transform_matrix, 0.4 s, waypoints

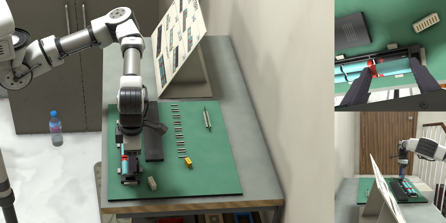R 469 -391 62, 4 9 -100, -37 -93 -9, 64. Camera 55 -1405 1115, 36 69 -63, 90 -44 2
matrix: 0.930 -0.365 0.035 0.469 -0.367 -0.926 0.087 -0.391 0.001 -0.094 -0.996 0.062; gripper: 0.064

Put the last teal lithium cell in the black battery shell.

matrix: 0.934 -0.356 0.034 0.469 -0.357 -0.930 0.087 -0.391 0.001 -0.093 -0.996 0.056; gripper: 0.057
